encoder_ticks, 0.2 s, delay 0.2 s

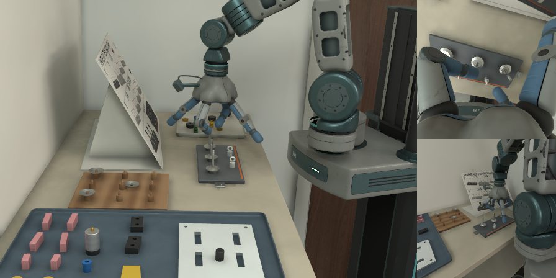R joints -51 92 3 126 0 52 96, 388 -67 69, 0 0 -100, -73 -68 0, 42, tips 0 -31 128, 124 0 138, 0 30 127, -124 0 138. Torso joints 548. Base. Camera 872 1170 504, -34 -89 -32, -94 34 4
1472,3093,2078,3477,2049,2635,3138,42,0,-31,128,124,0,138,0,30,127,-124,0,138,548,0,0,2048

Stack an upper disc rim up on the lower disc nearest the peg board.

1383,2977,2068,3476,2051,2646,2995,43,0,-30,127,124,0,138,0,31,127,-124,0,138,548,0,0,2048
